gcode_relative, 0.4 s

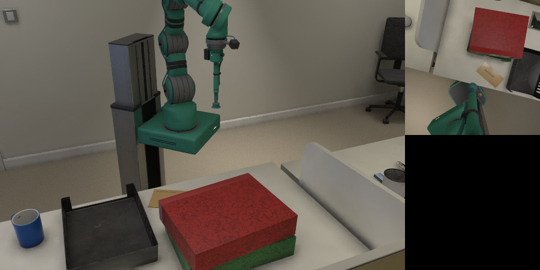R 340 -269 337, 2 -4 -100, -36 -93 3, 40. Camera 770 -1370 824, -36 82 -45, 92 40 -1

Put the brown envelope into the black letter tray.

G91 G1 X-21.1 Y-30.1 Z-69.0 A-8.2 B-4.2 C5.6 S40.0
